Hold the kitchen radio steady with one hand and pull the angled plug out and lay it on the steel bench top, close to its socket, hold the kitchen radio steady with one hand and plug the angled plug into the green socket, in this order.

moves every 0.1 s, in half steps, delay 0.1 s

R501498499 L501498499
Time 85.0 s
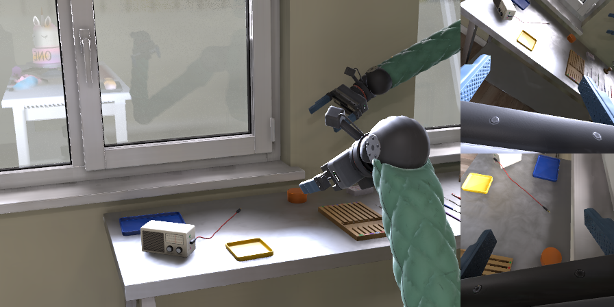C515 R567596710418548469450468581110e725514717 L543579515469541586581464547110e585663407

R503496500 L497510509500506506500
R503496500 L493528524500514514500
L486550540502524524500
L479566550502532533500
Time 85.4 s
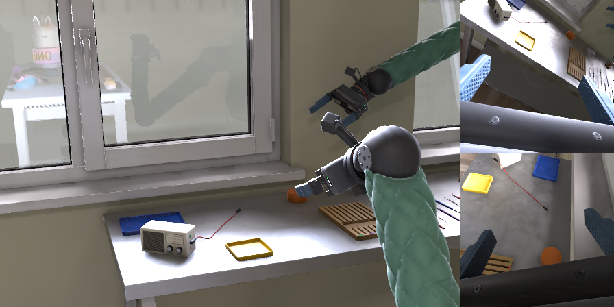C515 R567596710418548469450468581110e725514717 L542583519472539588587470540110e586666409

L478570554500534534500
L479568553500534534500
L485556541500528528500
L490540530500520520500
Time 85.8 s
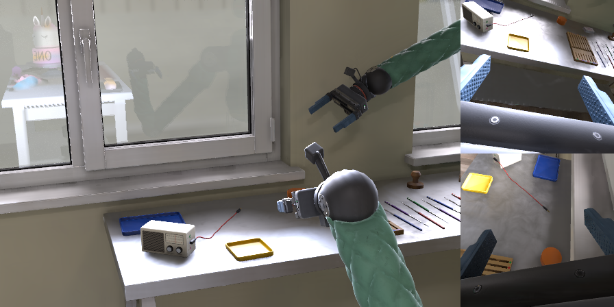C515 R567596710418548469450468581110e725514717 L536599531487533594598493516110e591680420

L495522517500512511500
hold
hold
L501498499
hold
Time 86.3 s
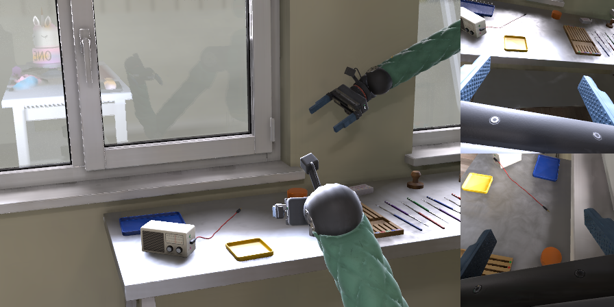C515 R567596710418548469450468581110e725514717 L535603534492532594600500509110e592683423

hold
L501496496
hold
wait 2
R501492499 L501494499
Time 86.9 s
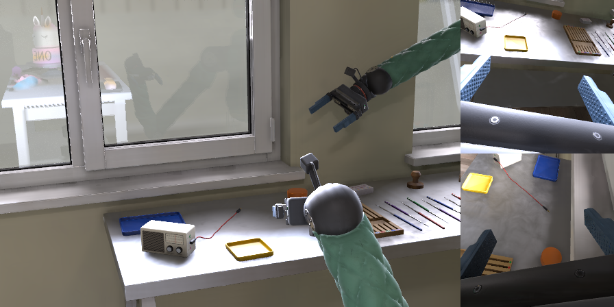C515 R567596710418548469450468581110e725514717 L535603534492532594600500509110e592683423

R501482499e489488503 L501482499e497488506
R503468497e489474506 L503468497e500472506
R503456497e489462503 L503456497e499458501
R504448499e489456500 L504450499e490452499
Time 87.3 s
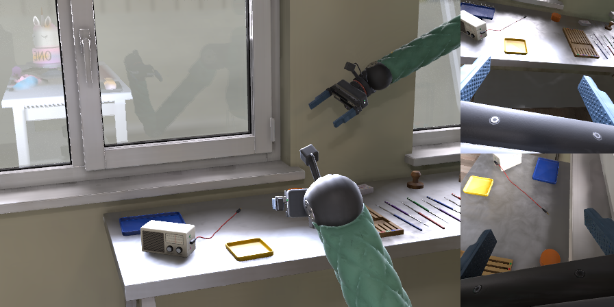C515 R567593710418548469450468581110e725510717 L535599534492532594600500509110e592680424

R501444499e489454497 L501446499e486452500
R501452499e487458502 L501452499e492456503
R501456499e487460504 L501456499e497458503
R501456499e487460504 L501456499e499458501
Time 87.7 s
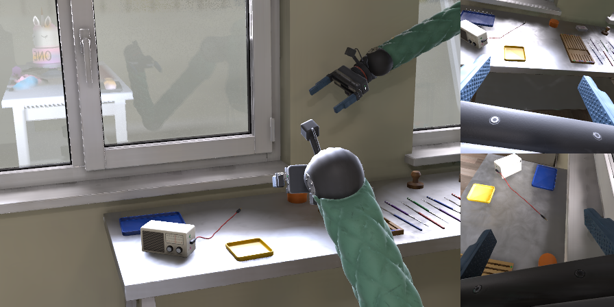C515 R567582710418548469450468581110e726500716 L535589534492532594600500509110e591670423

R501456499e487462504 L501458499e499458501
R503456497e487462504 L501458499e499458501
R503454497e489460503 L503456497e497458503
R501456499e487462504 L503458497e497460503
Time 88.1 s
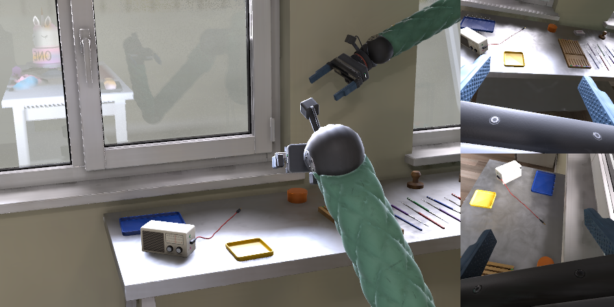C515 R567572710418548469450468581110e726491716 L535578534492532594600500509110e591660423

R501458499e487464504 L501460499e499460501
R501466499e487468507 L501466499e504464501
R501478499e486480509 L501478499e506476503
Re487494507
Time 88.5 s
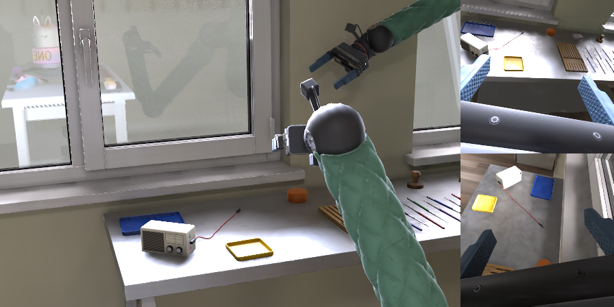C515 R567564710418548469450468581110e725482717 L535571534492532594600500509110e592652423

R504498499
hold
hold
R501494499
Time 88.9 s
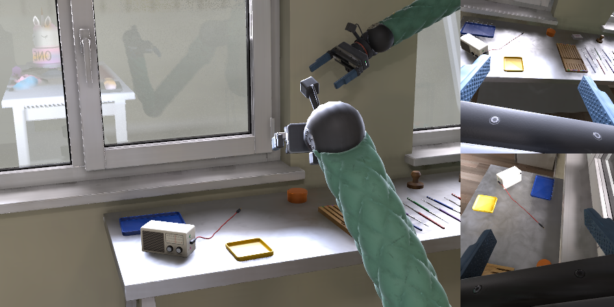C515 R567564710418548469450468581110e725481717 L535571534492532594600500509110e593651424

hold
R503494500
R507494501
R509494503
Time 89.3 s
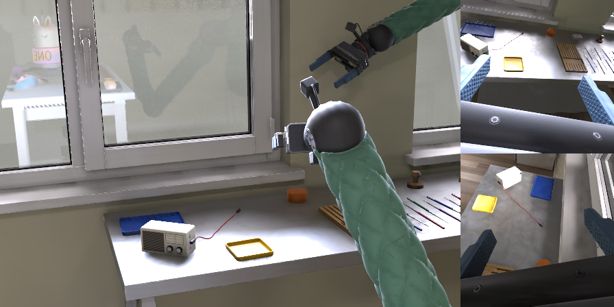C515 R567564711418548469450468581110e725481717 L535571534492532594600500509110e593651424

R510492504499502501500
R511490506
R516490507
R517490508500502500500
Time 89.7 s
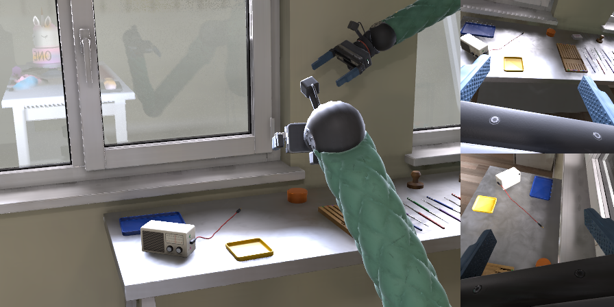C515 R569563712418548469451468581110e728482717 L535571534492532594600500509110e593651424

R517488508e511510503
R518488510499502501500e513514504
R523488511e514510503
R523486511499502501500e517508503
